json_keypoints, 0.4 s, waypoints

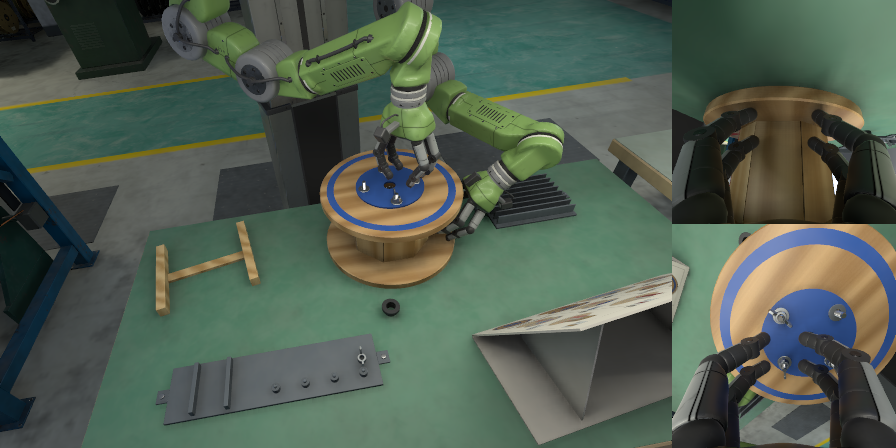R 373 18 212, 0 0 -100, -90 -44 0, 31, tips 19 -22 147, 18 25 147, -18 25 147, -18 -25 146. L 386 116 44, -27 -64 -72, 92 -39 -1, 60, tips 18 38 146, 18 -38 146, -18 -38 147, -18 38 147. Base. Camera 887 -326 660, -68 25 -68, 42 90 -9
{"right": {"points": [372.9, 18.3, 331.9, 396.1, 29.7, 212.0, 350.5, 7.1, 211.9], "thumb": [18.9, -22.4, 147.0], "index": [18.4, 24.5, 146.6], "middle": [-18.4, 24.5, 146.7], "ring": [-18.4, -24.7, 146.5]}, "left": {"points": [418.7, 192.4, 130.6, 423.0, 100.5, 43.9, 349.0, 131.4, 44.4], "thumb": [18.3, 38.1, 146.5], "index": [18.4, -38.0, 146.3], "middle": [-18.4, -37.7, 146.5], "ring": [-18.4, 37.6, 146.5]}, "base": [0.0, 0.0, 0.000]}

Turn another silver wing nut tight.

{"right": {"points": [385.1, 1.9, 325.9, 402.7, -0.7, 206.0, 368.2, 4.2, 205.9], "thumb": [18.9, -12.8, 147.0], "index": [18.4, 16.9, 146.6], "middle": [-18.4, 16.9, 146.7], "ring": [-18.4, -17.1, 146.5]}, "left": {"points": [418.6, 192.5, 124.6, 422.0, 100.7, 37.6, 347.9, 131.9, 38.9], "thumb": [20.3, 39.1, 146.5], "index": [18.4, -37.0, 146.9]}, "base": [-0.4, 0.0, 0.000]}
